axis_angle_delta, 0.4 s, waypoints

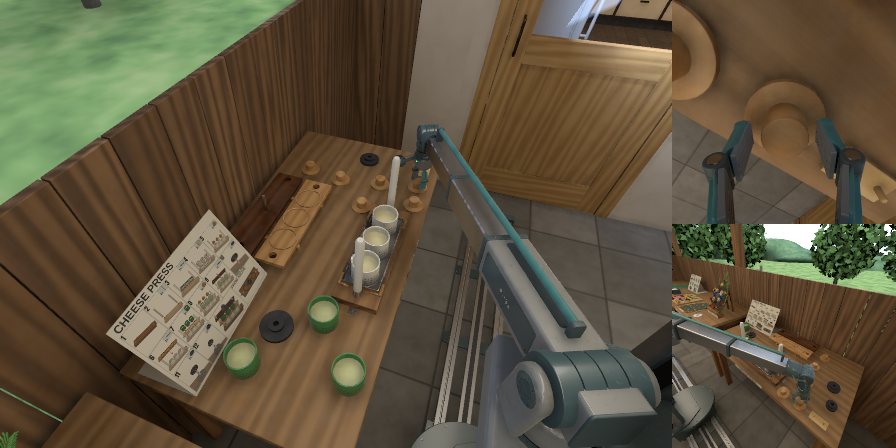R 438 -876 40, 0 0 -100, 64 -77 0, 56. Base. Camera 329 331 1030, 25 -64 -73, -93 -36 -1

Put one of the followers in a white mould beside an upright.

position: 0.0 0.0 0.0; rotation: -0.06 0.99 -0.08 0.3; gripper: 1.7
base: 0.0 0.1 0.0
